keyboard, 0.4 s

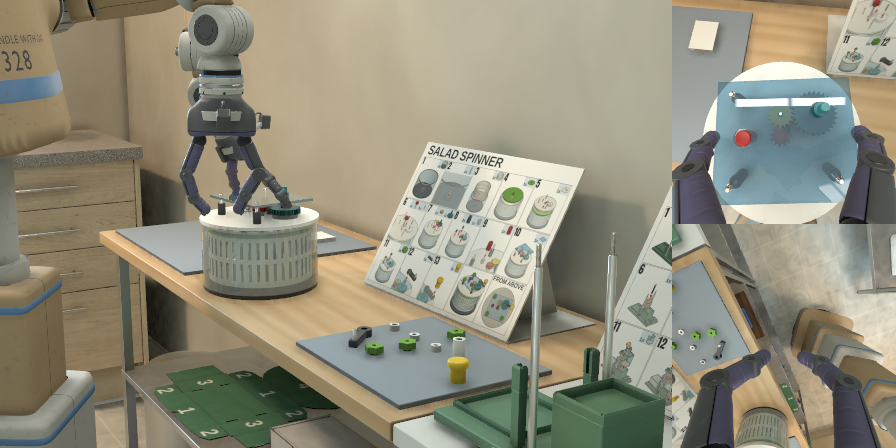R -159 249 1322, -3 100 0, -99 -3 -11, 30, tips 0 -23 146, 0 23 147. L -144 330 1815, 36 89 28, 62 0 -79, 126, tips 0 84 140, 0 -82 141. Base. Camera 500, 0 21 98, 100 1 0

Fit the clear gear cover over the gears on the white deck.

R> x1 L> f9
